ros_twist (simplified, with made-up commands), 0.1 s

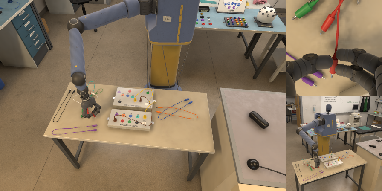R 773 -626 39, 9 9 -99, -71 70 0, 4, tips 0 -14 158, 15 12 159, -15 13 160. Base. Camera 1591 -227 1249, -64 -1 -77, -1 100 0

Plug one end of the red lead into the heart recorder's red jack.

twist: {linear: {x: 0.000, y: -0.001, z: 0.014}, angular: {x: 0.00, y: 0.00, z: 0.00}}
gripper: {position: 0.000}
thumb: {thumb_x: 0.000, thumb_y: 0.012, thumb_z: -0.008}
index: {index_x: 0.000, index_y: 0.000, index_z: 0.000}
middle: {middle_x: 0.000, middle_y: 0.000, middle_z: 0.000}
cmd_vel: {linear: {x: 0.000, y: 0.000}, angular: {z: 0.00}}
